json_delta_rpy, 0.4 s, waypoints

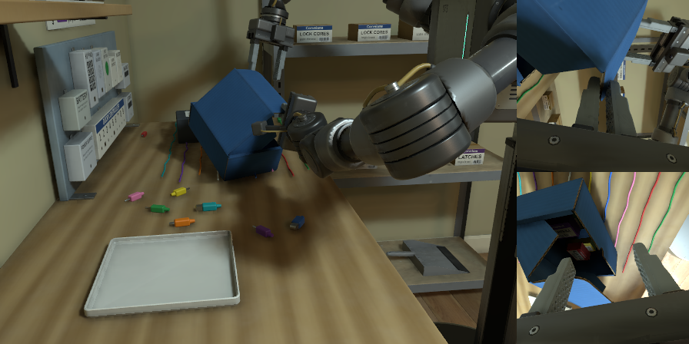R 539 -142 217, 18 20 -96, -82 -51 -26, 65. L 486 27 153, 23 -97 3, -26 -3 97, 9. Base. Camera 489 1053 371, 6 -94 -33, -100 -5 -2

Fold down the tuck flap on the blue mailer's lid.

{"right": {"position": {"x": -16.6, "y": 69.9, "z": -33.9}, "rotation": {"roll": 1.6, "pitch": 8.7, "yaw": -14.3}, "grip": 0.64}, "left": {"position": {"x": 4.9, "y": -10.1, "z": -25.0}, "rotation": {"roll": 5.1, "pitch": -28.9, "yaw": -1.8}, "grip": 0.00}}
